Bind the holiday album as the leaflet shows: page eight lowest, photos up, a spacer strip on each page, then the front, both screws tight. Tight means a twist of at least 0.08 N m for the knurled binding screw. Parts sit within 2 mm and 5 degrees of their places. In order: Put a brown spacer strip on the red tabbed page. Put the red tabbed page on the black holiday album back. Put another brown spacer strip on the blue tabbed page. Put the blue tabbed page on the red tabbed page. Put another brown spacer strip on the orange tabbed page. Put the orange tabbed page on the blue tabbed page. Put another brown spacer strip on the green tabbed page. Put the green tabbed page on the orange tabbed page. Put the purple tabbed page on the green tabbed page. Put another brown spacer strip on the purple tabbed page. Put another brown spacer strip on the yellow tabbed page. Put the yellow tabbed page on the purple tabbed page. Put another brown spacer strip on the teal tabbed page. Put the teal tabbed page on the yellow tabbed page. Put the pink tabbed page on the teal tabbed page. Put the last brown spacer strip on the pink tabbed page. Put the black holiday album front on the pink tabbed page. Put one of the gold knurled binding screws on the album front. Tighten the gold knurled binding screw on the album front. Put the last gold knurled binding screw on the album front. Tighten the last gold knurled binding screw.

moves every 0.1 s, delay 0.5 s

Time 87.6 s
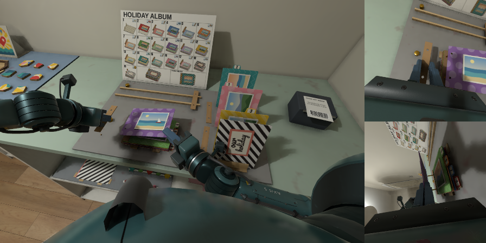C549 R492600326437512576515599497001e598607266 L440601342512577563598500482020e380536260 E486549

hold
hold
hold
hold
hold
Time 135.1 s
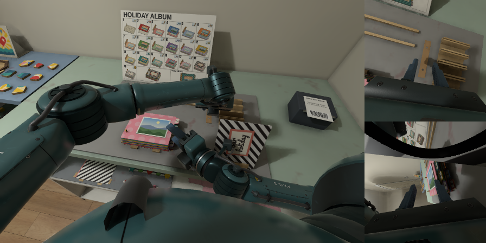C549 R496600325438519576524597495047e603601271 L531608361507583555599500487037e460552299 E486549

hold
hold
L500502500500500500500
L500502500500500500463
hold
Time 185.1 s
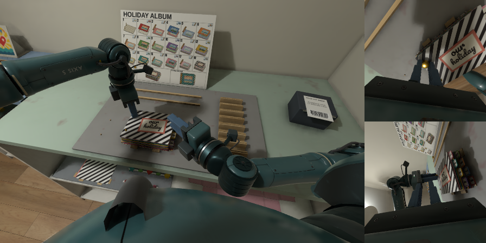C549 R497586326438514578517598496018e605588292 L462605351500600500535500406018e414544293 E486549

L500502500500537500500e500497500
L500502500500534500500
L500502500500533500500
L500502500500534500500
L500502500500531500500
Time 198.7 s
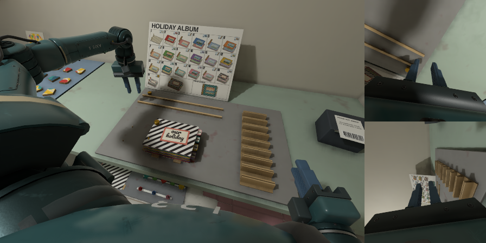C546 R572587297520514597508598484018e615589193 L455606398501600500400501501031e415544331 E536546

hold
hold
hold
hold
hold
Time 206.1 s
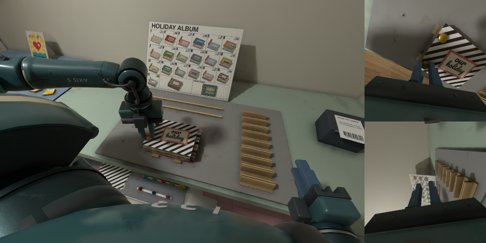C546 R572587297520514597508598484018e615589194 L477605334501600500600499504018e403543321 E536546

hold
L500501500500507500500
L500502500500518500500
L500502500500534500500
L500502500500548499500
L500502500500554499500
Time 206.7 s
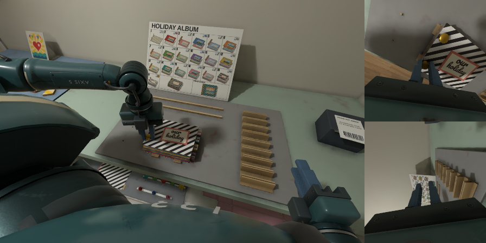C546 R572587297520514597508598484018e615589194 L477607334500600500600499504018e403544321 E536546

L500502500500555500500
L500502500500556500500
L500502500500556500500
L500502501500556500500
L500502501500556500500
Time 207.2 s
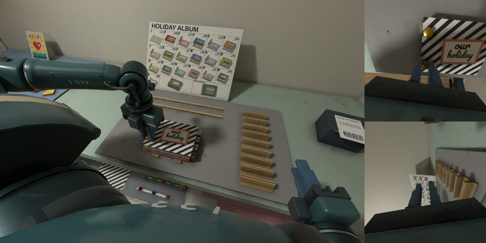C546 R572587297520514597508598484018e615589194 L477607334501600500586499450018e403544321 E536546

L500501501500556499500
L500501501500556499500
L500501501501556500500
L500501501501556500500
L500501501500556500500
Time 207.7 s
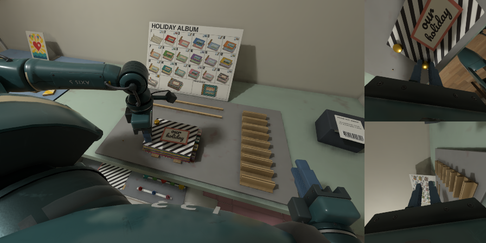C546 R572587297520514597508598484018e615589194 L477607334500600500501500400018e403544321 E536546

L500501501500556500500
L500501501501556499500
L500501501500556499500
L500501501500556500500
L500501501501555500500
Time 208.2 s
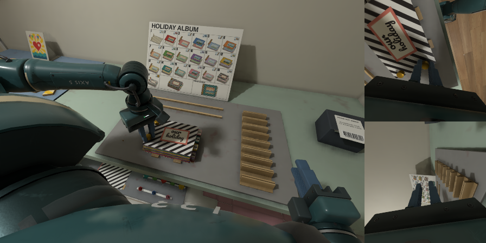C546 R572587297520514597508598484018e615589194 L477607334501600500415501448018e403544321 E536546

L500501501501556500500
L500501501500553500500
L500501501500539500500
L500501501500523500500
L500501501500511500500
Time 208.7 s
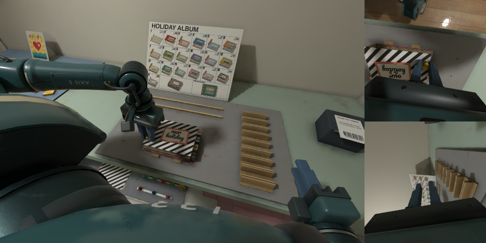C546 R572587297520514597508598484018e615589194 L477607334501600500412500547018e403544321 E536546

hold
hold
L500500501500498500510
L500499501500493500509
L500499500500475500500
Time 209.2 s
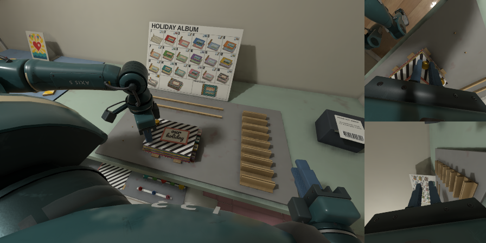C546 R572587297520514597508598484018e615589194 L477607334500600500464500593018e403544321 E536546

L500500499500456500500
L500500499500447500500
L500500500500446500500
L500500500500445500500
L500500500500445500500
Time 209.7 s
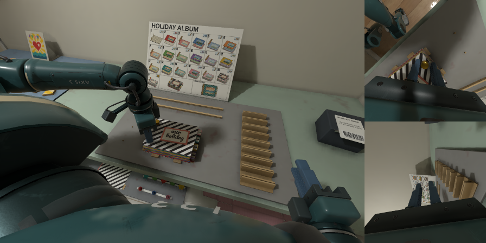C546 R572587297520514597508598484018e615589193 L477606334500600500457500590027e403544321 E536546

L500500500500446500500
L500500500500445500500
L500500500500445500500
L500500500499446500500
L500500500499446500500
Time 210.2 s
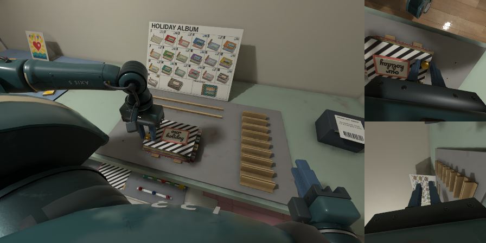C546 R572587297520514597508598484018e615589194 L477607334501600500401501514027e403544320 E536546

L500500500500445500500
L500500500500446500500
L500500500500446500500
L500500500500446500500
L500500500500446500500
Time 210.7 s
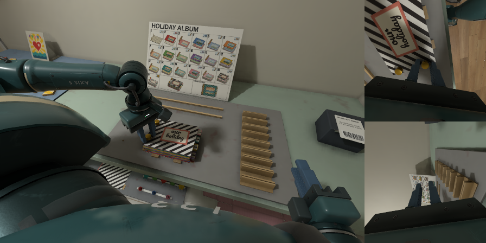C546 R572587297520514597508598484018e615589194 L477607334501600500436501423027e403545320 E536546

L500500500500445500500
L500500500500445500500
L500500500499445500500
L500500500499446500500
L500500500500446501500
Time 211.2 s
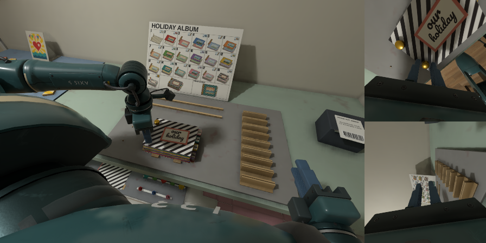C546 R572587297520514597508598484018e615589193 L477606334501600501532500405027e403545320 E536546

L500500500500445501500
L500500500500445500500
L500500500500446500500
L500500500500446500500
L501500500500448500500
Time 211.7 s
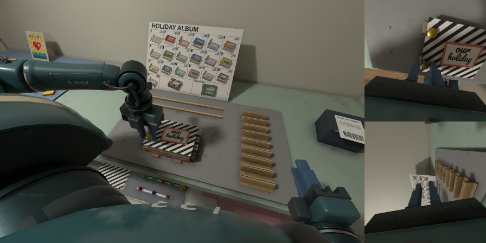C546 R572587297520514597508598484018e615589194 L477606334501600500598499478027e403545320 E536546

L500500500500461500500
L500500500499477500473
hold
L500501500500501500500
L500501500501510500500
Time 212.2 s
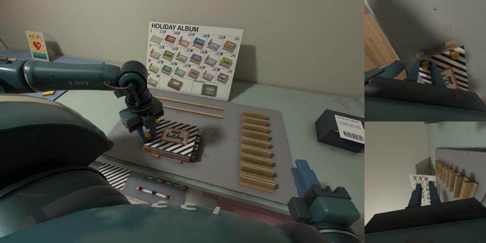C546 R572587297520514597508598484018e615589193 L477606334501600501570499571027e403545320 E536546

L500502500500519500500
L500502500500533500500
L500502500500546500500
L500502500500553500500
L500502500500554500500
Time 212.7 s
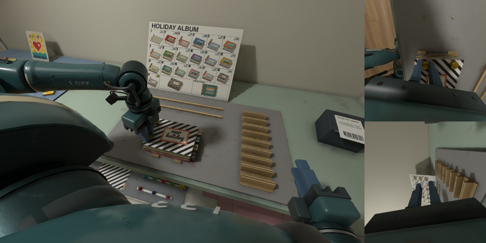C546 R572587297520514597508598484018e615589194 L477607334501600500549499587018e403545320 E536546

L500502500500554500500
L500502500500554499500
L500502500500554499500
L500502500500554500500e500498501
L500502500500554500500
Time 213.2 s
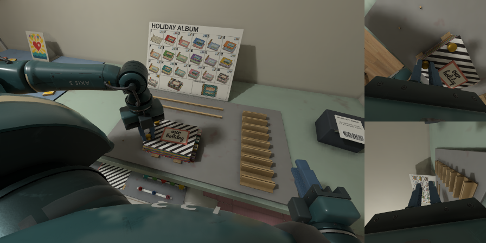C546 R572587297520514597508598484018e615589194 L477607334500600500595499532018e403545321 E536546

L500502500500554500500
L500502500500554500500
L500502500500554500500
L500502500500554499500
L500502500500553500500
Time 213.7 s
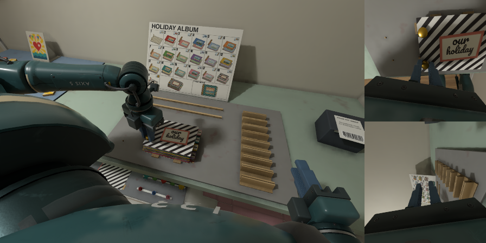C546 R572588297520514597508598484018e615589193 L477607334500600500578500438018e403546321 E536546

L500502500500554500500
L500502500500554500500
L500502501500554500500
L500502501500554500500
L500502501500553499500
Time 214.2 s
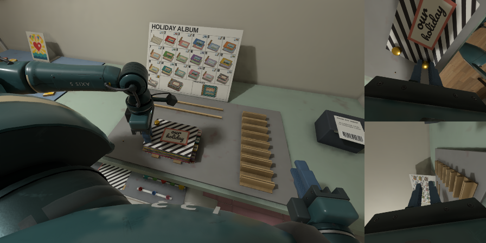C546 R572588297520514597508598484018e615589193 L477607334501600500491500400018e403546321 E536546

L500502501500553499500
L500502501500554500500
L500502501501554500500
L500502501501554499500
L500502501500553500500
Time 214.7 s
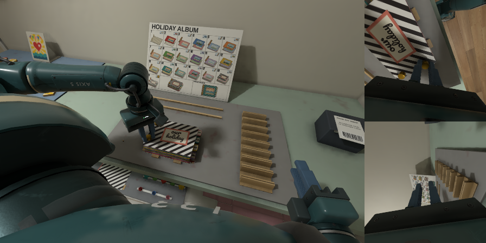C546 R572588297520514597508598484018e615589193 L477607334500600500411501454018e403546321 E536546

L500502501500554500500
L500502501500552500500
L500502501500538500500
L500502501500523500500
L500502501500511500500
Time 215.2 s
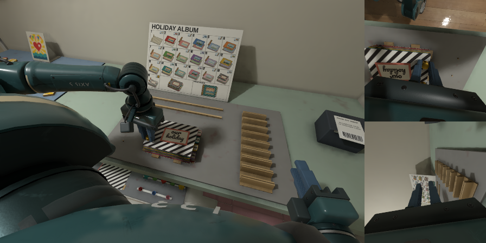C546 R572588297520514597508598484018e615589193 L477607334501600500413501549018e403546320 E536546

hold
hold
L500501500500499500510
L500500500500494500500
L500500501500475500500
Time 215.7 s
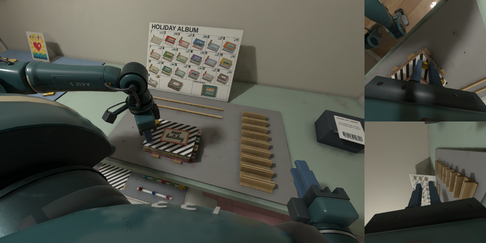C546 R572588297520514597508598484018e615589193 L477607334500600500464500593017e403546321 E536546

L500499500500456500500
L500499500500447500500
L500500500500446500500
L500501500500445500500
L500500500500445500500
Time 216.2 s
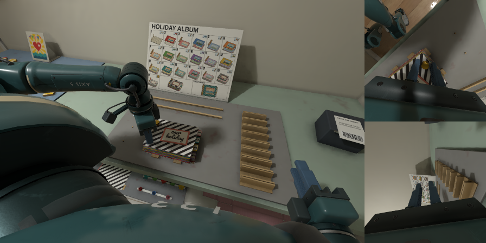C546 R572588297520514597508598484018e615589193 L477607334500600500457500590027e403546320 E536546

L500500500500445500500
L500500500500446500500
L500500500500446500500
L500500500500446500500
L500500500500446500500
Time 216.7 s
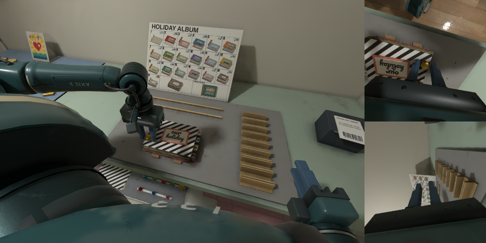C546 R572588297520514597508598484018e615589193 L477607334501600500401501514027e403546320 E536546

L501500500500446500500
L501500500499446500500
L500500500499445500500
L499500500500445500500
L500500500500446500500
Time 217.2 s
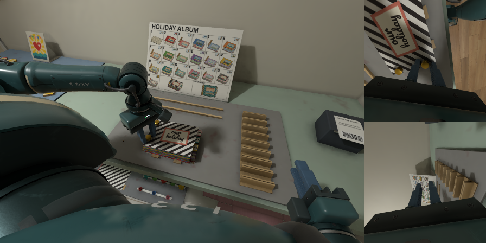C546 R572588297520514597508598484018e615589193 L477607334501600501436501423027e403546320 E536546

L500500500500446500500
L500500500500445500500
L500500500500445500500
L500500500500446500500
L500500500500446501500
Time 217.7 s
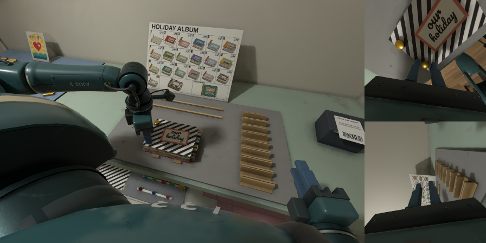C546 R572588297520514597508598484018e615589193 L477607334501600500532500405027e403546320 E536546

L500500500499446501500
L500500500500446500500
L500500500500445500500
L500500500500445500500
L500500500500448500500
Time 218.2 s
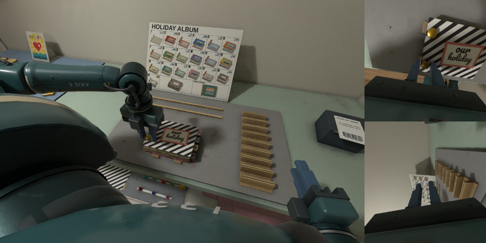C546 R572588297520514597508598484018e615589193 L477607334501600501598499478027e403546320 E536546

L500500500500462500500
L500500500500478500472
hold
L500500500500501500500
L500501500500509500500
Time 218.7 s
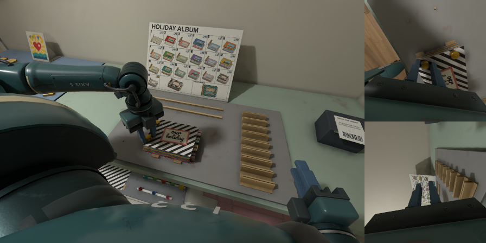C546 R572588297520514597508598484018e615589193 L477607334501600501570499572027e403546320 E536546

L500502500500518500500
L500502500500533500500
L500502500500546500500
L500502500500552500500
L500502500500554500500
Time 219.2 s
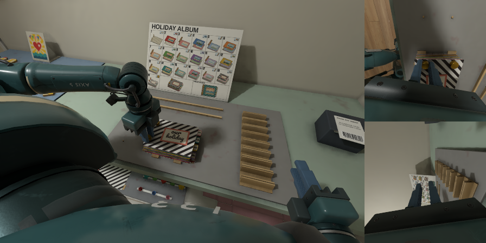C546 R572588297520514597508598484018e615589193 L477607334501600501549499587018e403546320 E536546

L500502500500554500500
L500502500500554500500
L500502500500554500500
L500502500500554500500
L500502500500554500500
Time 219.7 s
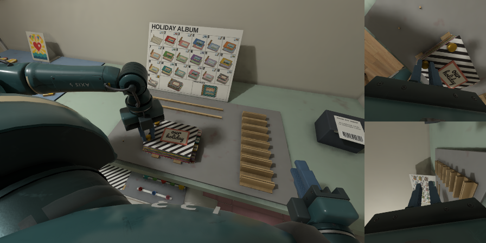C546 R572588297520514597508598484018e615589193 L477607334501600501595499532017e403546320 E536546

L500502500500554500500
L499502500500553500500
L499502500500553500500
L499502500500554500500
L499502500500554500500e499496501
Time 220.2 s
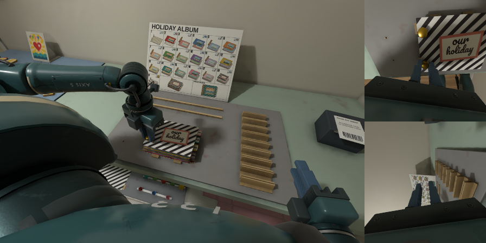C546 R572588297520514597508598484018e615589193 L477607334501600500578500438017e403547320 E536546

L499502500500554500500
L499502501500554500500
L499502501500554500500
L500502501500553500500
L500502501500554500500
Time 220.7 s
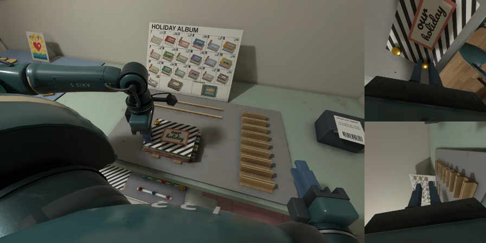C546 R572588297520514597508598484018e615589193 L477607334501600500490500400017e403547320 E536546

L500502501500554499500
L500502501500553499500
L500502501501553500500
L500502501501554500500
L500502501500554500500
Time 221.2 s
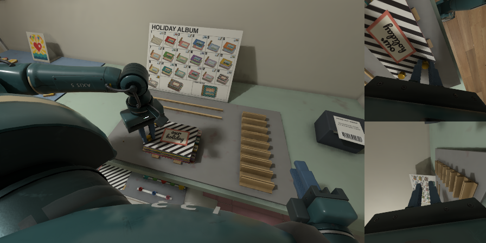C546 R572589297520514597508598484018e615589193 L477608334500600500411500454017e403547321 E536546

L500502501500554500500
L500502501500551499500
L500502501500538499500
L500502501500523500500
L500501501500511500500
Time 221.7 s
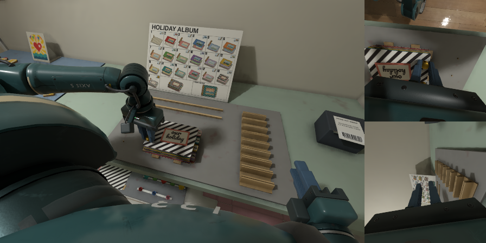C546 R572589297520514597508598484018e615589193 L477608334500600500413500549017e403547321 E536546

hold
hold
L501501501500498500510
L501500501500493500500
L500500500500475500500
